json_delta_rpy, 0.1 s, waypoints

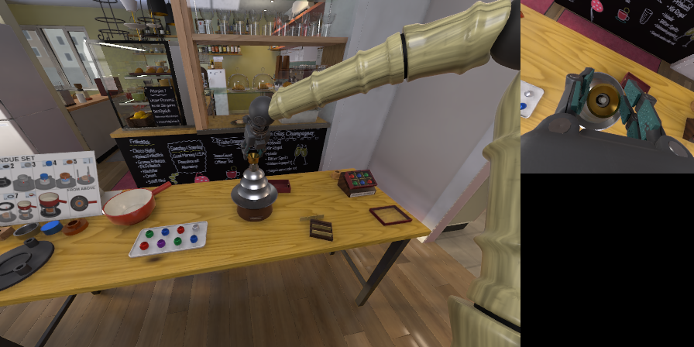R 799 -92 1134, 56 9 -82, 17 -99 1, 54. Base. Camera 139 -15 1445, 83 -14 -53, -17 -99 0

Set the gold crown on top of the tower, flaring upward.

{"arm": {"position": {"x": 0.0, "y": 0.0, "z": -10.0}, "grip": 0.39}, "base": {"forward": 0.6, "left": 0.0, "turn_left": 0.0}}
